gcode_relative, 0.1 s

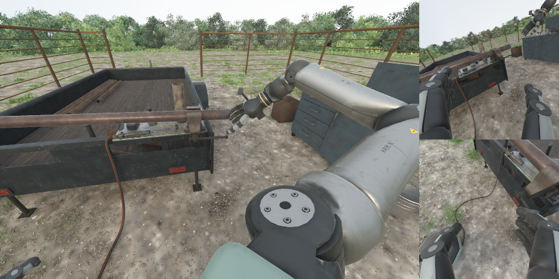R 368 -633 1174, 67 27 -69, 41 -91 4, 100, tips 0 -61 145, 23 56 147, 0 56 147, -23 56 147. L 509 34 1156, 35 -93 -7, -89 -31 -34, 126, tips 0 76 145, 23 -74 147, 0 -74 147, -23 -74 147. Camera 103 -76 1479, 47 -70 -53, -83 -56 0

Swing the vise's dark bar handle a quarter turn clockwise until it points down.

T1 G91 G1 X7.7 Y-9.7 Z-6.3 A-3.5 B1.9 C0.5 S84.8
T1 M100 (thumb) 0.0 1.9 -0.3
T1 M100 (index) 0.0 -3.3 -0.5
T1 M100 (middle) 0.0 -3.3 -0.5
T1 M100 (ring) 0.0 -3.3 -0.5
